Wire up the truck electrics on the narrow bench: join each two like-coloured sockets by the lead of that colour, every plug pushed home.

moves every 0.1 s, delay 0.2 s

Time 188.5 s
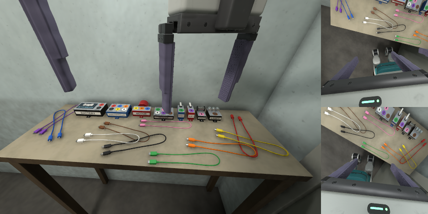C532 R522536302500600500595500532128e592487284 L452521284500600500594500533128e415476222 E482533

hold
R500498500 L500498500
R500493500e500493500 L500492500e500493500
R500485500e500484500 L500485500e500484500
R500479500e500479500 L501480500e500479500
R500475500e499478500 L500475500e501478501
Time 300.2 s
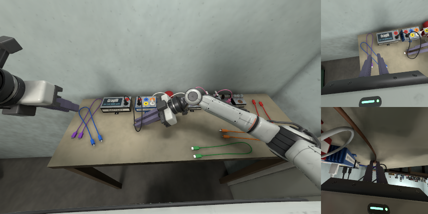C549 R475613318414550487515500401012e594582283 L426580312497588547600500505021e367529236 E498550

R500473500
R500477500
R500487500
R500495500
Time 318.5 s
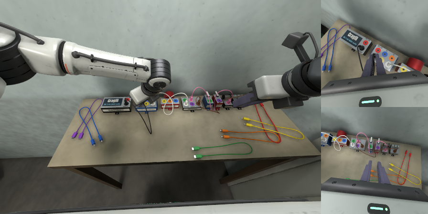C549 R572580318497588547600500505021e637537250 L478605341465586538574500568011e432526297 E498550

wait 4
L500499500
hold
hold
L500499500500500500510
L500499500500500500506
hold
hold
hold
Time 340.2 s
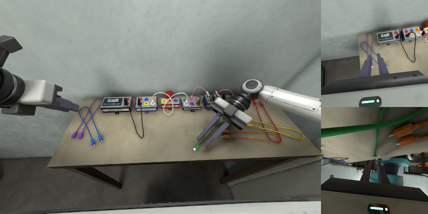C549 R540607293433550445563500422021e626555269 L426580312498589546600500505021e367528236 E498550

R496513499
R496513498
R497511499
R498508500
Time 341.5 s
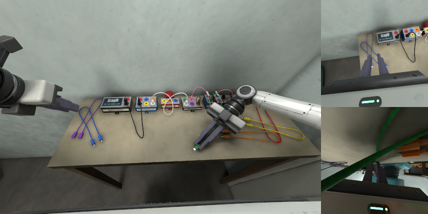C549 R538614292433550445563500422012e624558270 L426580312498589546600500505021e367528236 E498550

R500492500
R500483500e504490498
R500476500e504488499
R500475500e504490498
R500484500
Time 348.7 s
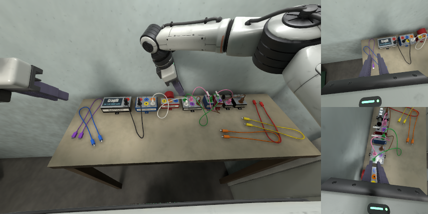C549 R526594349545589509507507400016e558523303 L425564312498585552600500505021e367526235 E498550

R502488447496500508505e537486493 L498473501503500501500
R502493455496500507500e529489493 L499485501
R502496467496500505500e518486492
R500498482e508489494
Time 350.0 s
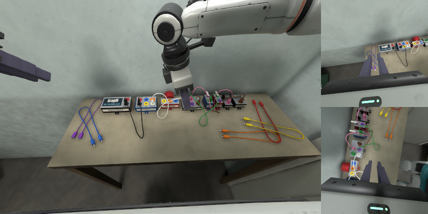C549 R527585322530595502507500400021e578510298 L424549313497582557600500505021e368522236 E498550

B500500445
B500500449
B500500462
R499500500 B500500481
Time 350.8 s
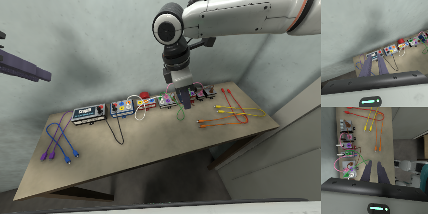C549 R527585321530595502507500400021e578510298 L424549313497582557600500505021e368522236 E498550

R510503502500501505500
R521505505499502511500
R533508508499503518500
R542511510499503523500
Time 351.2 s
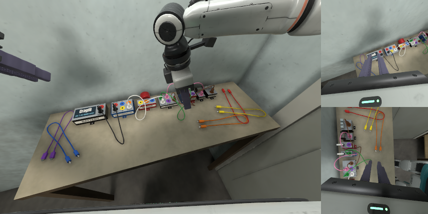C549 R529586322528596502506500400021e581511298 L424549313497582557600500505021e368522235 E498550

R547513512499503525500
R549514512500504526500
R549514512500505526500e556530448
R549514512500504526500e541526452
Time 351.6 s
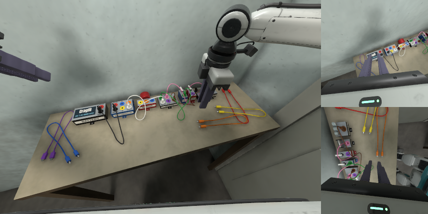C549 R545590326496600500502500400021e611521286 L424549313497582557600500504021e368522235 E498550

R547515512501504525500e530523457
R545517511502504524500
R537519510502503522500
R528521508502503518500
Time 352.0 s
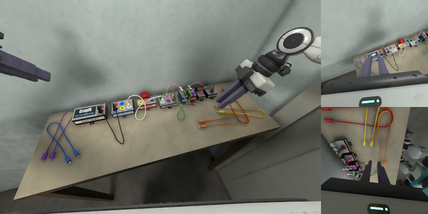C549 R567597332457590501496499400021e631533265 L424549313497582557600500505021e368522235 E498550

R515521505502502512500
R504518502501501507500
R499511501
hold
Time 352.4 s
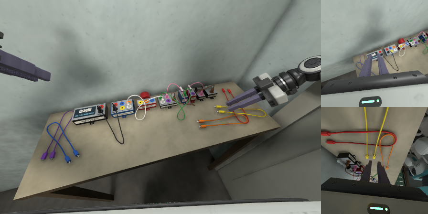C549 R579605335434575506491500400021e634540258 L424549313497582557600500505021e368522235 E498550

hold
hold
hold
R496506502
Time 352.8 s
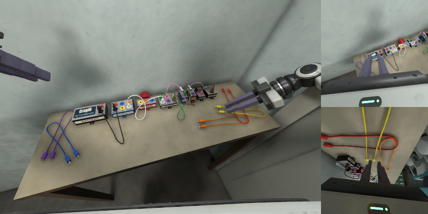C549 R579608336432573506491500400021e634541259 L424549313497582557600500505021e368522236 E498550

R493511503
R494512502
R497511501
R498508500
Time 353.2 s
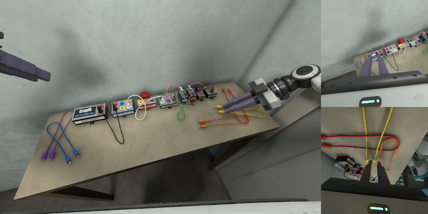C549 R578611336432573506491500400021e633542260 L424549313497582557600500505021e368522236 E498550

R499505500
hold
hold
R500500500500500500479
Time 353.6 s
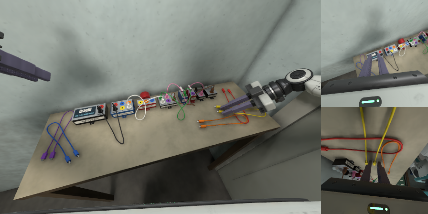C549 R577614336432573506491500400021e633543261 L424549313497582557600500505021e368522236 E498550

hold
hold
hold
hold
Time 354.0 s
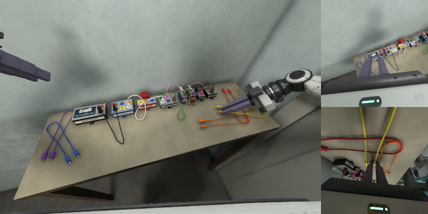C549 R577614336432573506491500400011e633543261 L424549313497582557600500505021e368522236 E498550

hold
R500492500
R500483500
R500476500
R500475500
R500484500
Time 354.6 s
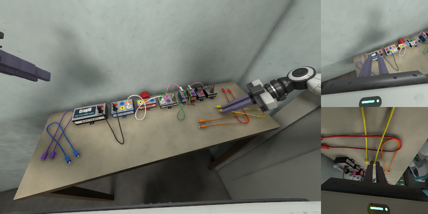C549 R577611336432573506491500400011e633542260 L424549313497582557600500505021e368522235 E498550

hold
hold
R500500500
R499498499
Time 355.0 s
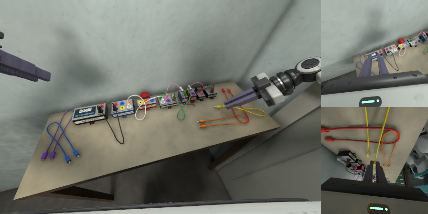C549 R577604336432573506491500400011e634540259 L424549313497582557600500505021e368522236 E498550

R495491498500497497500
R490482497500494493500e497489508
R482470495500490489500e493484514
R477461493500486487500e489481520
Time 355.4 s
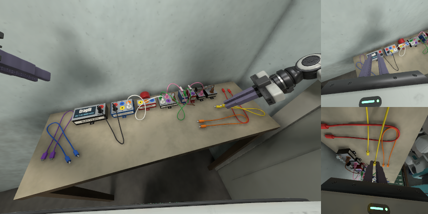C549 R575601336434575504494500400011e633540260 L424549313497582557600500505021e368522236 E498550

R474456492501484485500e485476524
R472454491501483484500
R468456490502483484500
R464460489504484484500
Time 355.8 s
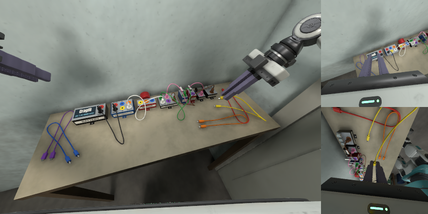C549 R565584333452587493515501401011e629531267 L424549313497582557600500505021e368522235 E498550

R460465489505484485500
R456470488506484485500
R454473488506484486500e458467523
R454474487507483486500
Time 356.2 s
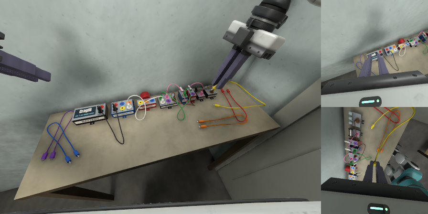C549 R548567328477597490539500408011e617519280 L424549313497582557600500505021e368522236 E498550

R452476487509483487500
R450481487510484488500
R448489486510484488500
R447496486511483488500e443478506
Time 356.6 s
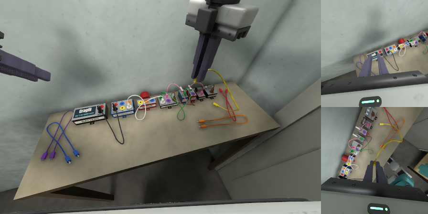C549 R528556322500600500561500421011e597504289 L424549313497582557600500505021e368522236 E498550

R447504486512483489500e443482502
R450512487513483491500e446488499
R462529489513483492500
R476545492514483492500
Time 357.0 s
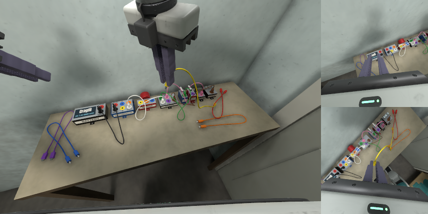C549 R505556316516597520579499439011e571495291 L424549313497582557600500505021e368522236 E498550

R486553494514483493500
R489554496515483494500
R482549503516483495500e465511500
R471539512516483495500e458512497
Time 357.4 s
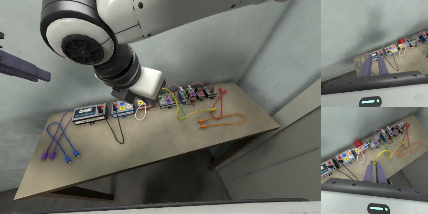C549 R494575312519587545592500461011e555496292 L424549313497582557600500505021e368522236 E498550

R461521525515483496500e461513495
R456507535514485498500e473521501
R466508540509491500500e487527508
R481517540e497533513
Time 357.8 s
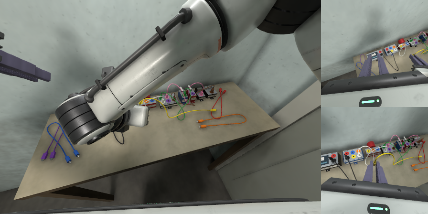C549 R480589320510573568599499486011e538502291 L424549313497582557600500505021e368522236 E498550

R493521534e504530513
R501520527500500500500
R503515520
R503511514e506514506
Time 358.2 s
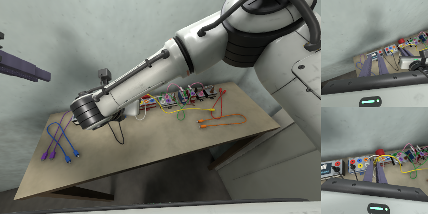C549 R473597335506569572600500491011e534515295 L424549313497582557600500505021e368522235 E498550

R502507508e507514506
R502505504e505510504
R505502505
R508500508
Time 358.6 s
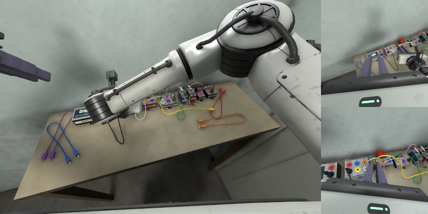C549 R473601340507569572600500491011e536521298 L424549313497582557600500505021e368522235 E498550

R509500508
R507500507
R504500504
hold
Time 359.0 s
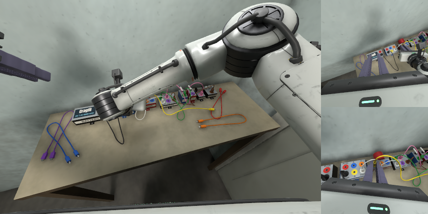C549 R476602343506569572600500491011e539522299 L424549313497582557600500505021e368522235 E498550

R501500500
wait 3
R501500500500500499500
R501502500
R501504500
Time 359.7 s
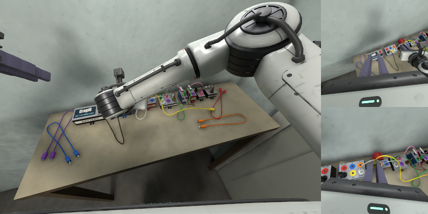C549 R477602344507569572600500491011e540522299 L424549313497582557600500505021e368522235 E498550

R500507500
R500510500
R500514500
R501516500
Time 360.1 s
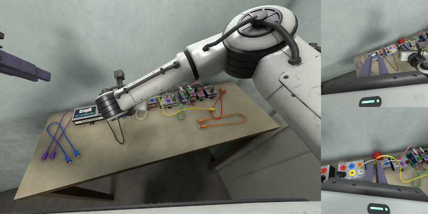C549 R477603344507568573600499491011e540523300 L424549313497582557600500505021e368522236 E498550

R501516500
R501511499
R501505499
R501499499
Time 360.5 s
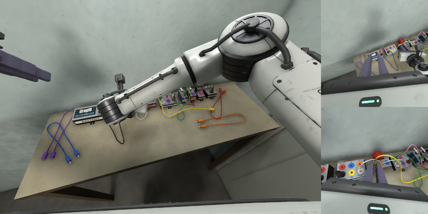C549 R477605345507567574600499491011e539525300 L424549313497582557600500505021e368522236 E498550

R501498499
hold
hold
hold
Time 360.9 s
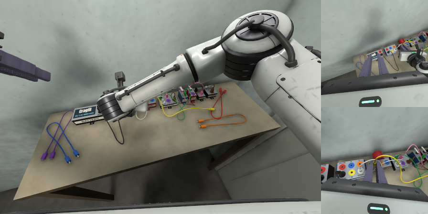C549 R478604344507569572600499491011e540524299 L424549313497582557600500505021e368522235 E498550

R501498499500500500510
R501498499500500500506
hold
hold
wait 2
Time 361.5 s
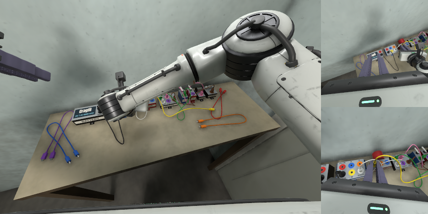C549 R478605344506569572600500492011e540524300 L424549313497582557600500505021e368522235 E498550

hold
hold
R500499499
R499494494
R499486488e498488497
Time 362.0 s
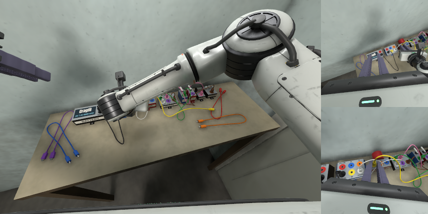C549 R478604344507569572600499491017e540524300 L424549313497582557600500505021e368522235 E498550

R498474482499499500500e501480496
R501466478498499500500e508476496 L502501500
R518467481496499500500e525475499 L511504499497497500500
R537473485495498500500e544477502 L523507499493493500500
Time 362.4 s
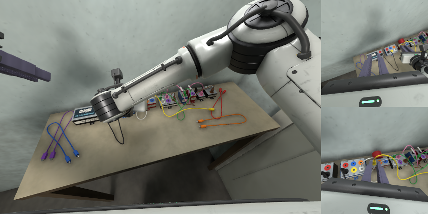C549 R477598339506569572600499492017e541519299 L424549313497582557600500505021e368522235 E498550

R551483489495498500500e556482502 L538512500489488499500
R558492491494498500504e562487498 L549517500487484498500
R560496491494498500500e566490493 L554519499485483497500
R560497490494499500500 L556519499485483495500
